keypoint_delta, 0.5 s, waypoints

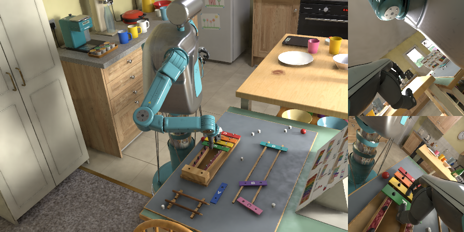R 101 1042 1322, -2 100 2, 52 0 85, 15, tips 17 25 108, 18 66 109, 6 45 63. L 129 917 2020, 50 64 -58, -42 76 49, 19, tips 16 -23 106, 17 -71 108, 7 -44 74. Base. Camera 1098, -5 54 84, 100 9 0

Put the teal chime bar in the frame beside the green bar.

R584476501500500496505499504t499497499i499505499m500499511 L500500500498503502502497498t500500500i500500500m500500500 B500500500
